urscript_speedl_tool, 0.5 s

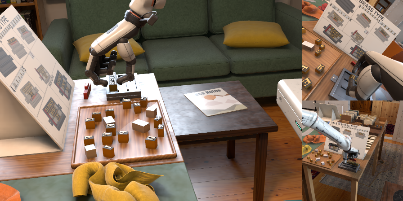R -137 446 1136, 0 100 -3, -99 0 -12, 10, tips 25 44 155, 25 89 157, 9 62 105, -14 57 94, -31 55 85. Camera 474, -2 40 91, 100 5 0

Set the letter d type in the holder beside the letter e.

speedl(in_tool([0.050, -0.011, -0.051, 0.03, -0.01, 0.07]), a=5)
rq_move(236)
set_thumb([0.000, 0.000, 0.000])
set_index([0.000, 0.000, 0.000])
set_middle([0.000, 0.000, 0.000])
set_ring([0.000, 0.000, 0.000])
set_little([0.000, 0.000, 0.000])
